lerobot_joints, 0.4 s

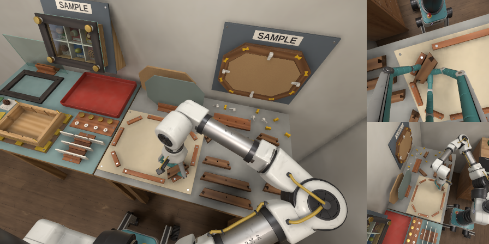R joints 128 54 -98 125 -72 92 -154, 412 -153 883, 0 0 -100, 71 70 0, 21, tips 0 -26 199, 5 11 195, -5 11 195. Torso joints 172. Base. Camera 186 -238 1583, 53 13 -84, 25 -97 1
{"j1.pos": 128.4, "j2.pos": 54.3, "j3.pos": -97.9, "j4.pos": 125.4, "j5.pos": -71.7, "j6.pos": 91.8, "j7.pos": -154.3, "grip.pos": 12, "thumb_x.pos": 0.0, "thumb_y.pos": -26.1, "thumb_z.pos": 198.7, "index_x.pos": 5.3, "index_y.pos": 10.6, "index_z.pos": 195.0, "middle_x.pos": -5.4, "middle_y.pos": 10.8, "middle_z.pos": 195.0, "t1.pos": 172.1, "forward.pos": 0.0, "left.pos": 0.0, "turn_left.pos": 0.0}

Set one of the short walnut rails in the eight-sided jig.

{"j1.pos": 127.8, "j2.pos": 54.7, "j3.pos": -98.1, "j4.pos": 126.0, "j5.pos": -72.5, "j6.pos": 91.3, "j7.pos": -154.2, "grip.pos": 3, "thumb_x.pos": 0.0, "thumb_y.pos": -0.2, "thumb_z.pos": 190.4, "index_x.pos": -4.8, "index_y.pos": -8.1, "index_z.pos": 188.0, "middle_x.pos": 5.1, "middle_y.pos": -8.5, "middle_z.pos": 187.6, "t1.pos": 172.1, "forward.pos": 0.0, "left.pos": 0.1, "turn_left.pos": 0.0}
